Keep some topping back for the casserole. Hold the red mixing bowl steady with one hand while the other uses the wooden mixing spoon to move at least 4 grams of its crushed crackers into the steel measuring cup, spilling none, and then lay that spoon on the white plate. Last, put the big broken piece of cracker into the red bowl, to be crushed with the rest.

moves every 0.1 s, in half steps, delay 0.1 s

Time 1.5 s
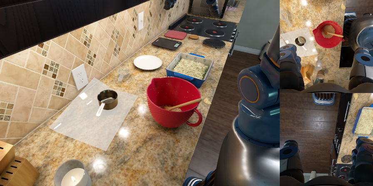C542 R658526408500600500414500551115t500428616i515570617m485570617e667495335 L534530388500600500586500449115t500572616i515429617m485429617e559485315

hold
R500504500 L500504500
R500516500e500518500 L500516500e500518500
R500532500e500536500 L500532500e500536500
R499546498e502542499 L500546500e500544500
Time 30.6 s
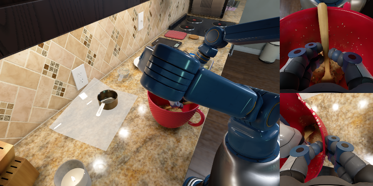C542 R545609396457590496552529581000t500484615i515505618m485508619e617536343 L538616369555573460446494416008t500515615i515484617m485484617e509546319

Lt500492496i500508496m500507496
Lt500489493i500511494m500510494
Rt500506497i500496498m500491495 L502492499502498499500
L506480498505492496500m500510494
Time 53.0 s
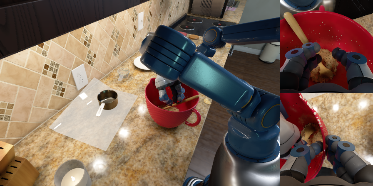C542 R543609396457590496552529581000t500484615i516506618m485507619e616537343 L529611369536569437422485439022t500523616i515479617m485479618e510542333

L508500514500468497500
Rt500507496i499495498 L511500514500464497500
L511500514500464497500
L510502513500468497500
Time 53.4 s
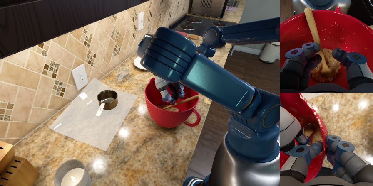C542 R543609396457590496552529581000t500484616i516505618m485507619e616537343 L531612372551569448439487422022t500523616i515479617m485479618e510543331

L510504510499472498500
L514510502499482498500
R500500500 L519518492502492499500
L519518488500498500500
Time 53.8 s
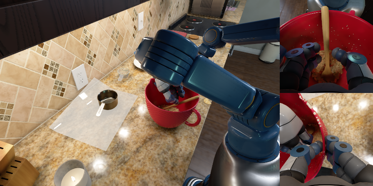C542 R543609396456590496552529581000t500484616i516504618m485507619e616537343 L534613373560568458453487413022t500523616i515479617m485479618e510543328

L515516486500504500500
L505510486500512500500
L493504485498520501500
L489500483497528502500
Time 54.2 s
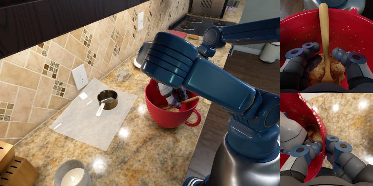C542 R543609396457590496552529581000t500484616i516504618m485507619e616537343 L536616370558568454448487415022t500523616i515479617m485479618e509543327

L488498481497532500500
L487498480497532500500
Rt500508495i499497499 L488500479498532501500
L492500483498526501500
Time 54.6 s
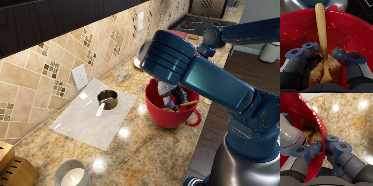C542 R543609396457590496552529581000t500484616i516504618m485507619e616537343 L533616366545567441430485430022t500523616i515479617m485479618e509544330

L494498489498516501500
L496498495498508501500
L499500498
hold
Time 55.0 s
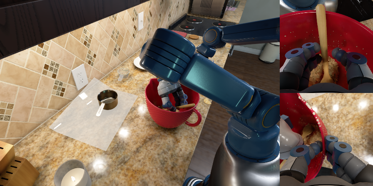C542 R543609396457590496552529581000t500483616i516504618m485506619e616537343 L532616364538567436423484438022t500523616i515479617m485479618e509543331

hold
hold
hold
Rt500509495i499499499
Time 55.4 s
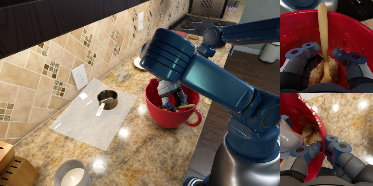C542 R543609396457590496552529581000t500483616i516504618m485506619e616537343 L532616364538567436423484438022t500523616i515479617m485479618e509543331

hold
hold
hold
hold
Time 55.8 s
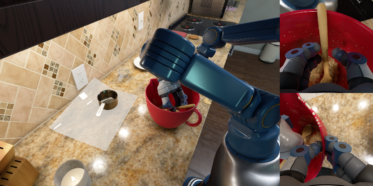C542 R543609396457590496552529581000t500483616i516503617m485506619e616537343 L532616364538567436423484438022t500523616i515479617m485479618e509543331

hold
hold
hold
Ri499500500
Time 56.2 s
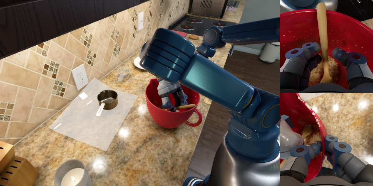C542 R543609396457590496552529581000t500483616i516503617m485507619e616537343 L532616364538567436423484438022t500523616i515479617m485479618e509543331

hold
hold
hold
hold
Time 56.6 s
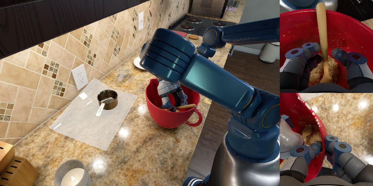C542 R543609396457590496552529581000t500483615i516504618m485507619e616537343 L532616364538567436423484438022t500523616i515479617m485479618e509543331

hold
hold
hold
hold
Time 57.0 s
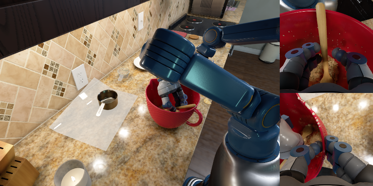C542 R543609396457590496552529581000t500483615i516504618m485507619e616537343 L532616364538567436423484438022t500523616i515479617m485479618e509543331

hold
hold
hold
hold
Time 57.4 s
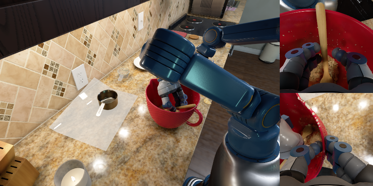C542 R543609396457590496552529581000t500483615i516504618m485507619e616537343 L532616364538567436423484438022t500523616i515479617m485479618e509543331

hold
hold
Rt500510494i498501500m500491495
hold
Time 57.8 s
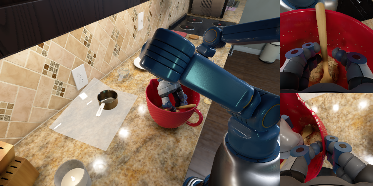C542 R543609396457590496552529581000t500483615i516504618m485507619e616537343 L532616364538567436423484438022t500523616i515479617m485479618e509543331

hold
hold
hold
hold
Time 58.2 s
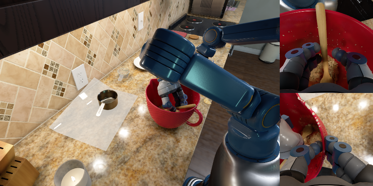C542 R543609396457590496552529581000t500483615i515504618m485507619e616537343 L532616364538567436423484438022t500523616i515479617m485479618e509543331

hold
hold
hold
hold
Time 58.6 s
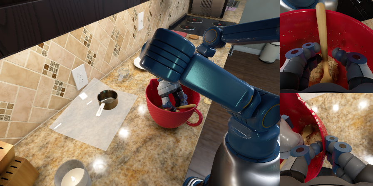C542 R543609396457590496552529581000t500483615i515504618m485507619e616537343 L532616364538567436423484438022t500523616i515479617m485479618e509543331

L500500500502498499500t500497500i500503500m500504500
L502500499503496498500t500495500i500505500m500506500
Lt500495500i500505500
Lt500495500i500506500m500505500
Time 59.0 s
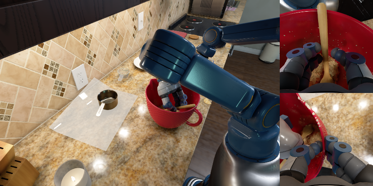C542 R543609396457590496552529581000t500483615i515504618m485507619e616537343 L532616364540567437424485437016t500520616i515481618m485481618e509543330

L500500500t500498499i500502499m500503499
Lt500495498i500505498m500505498
Lt500493496i500506496m500507496
Li500505497
